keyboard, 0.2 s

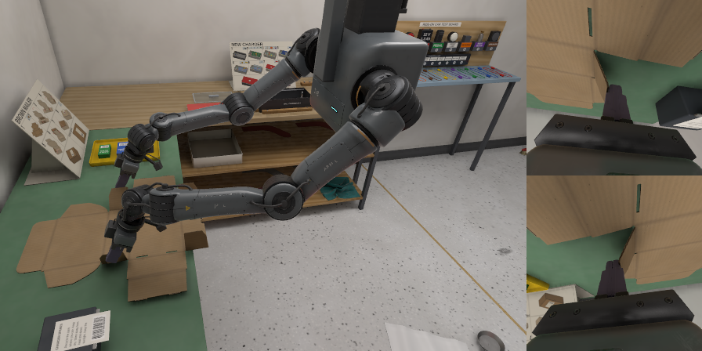R -466 743 989, -45 88 -12, 26 0 -97, 0. L -377 743 661, -46 88 -13, 26 0 -97, 0. Base. Camera 1632, 3 56 83, 100 -5 0

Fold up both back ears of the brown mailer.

R> d8 r3 s29 z5 L> a8 r3 w28
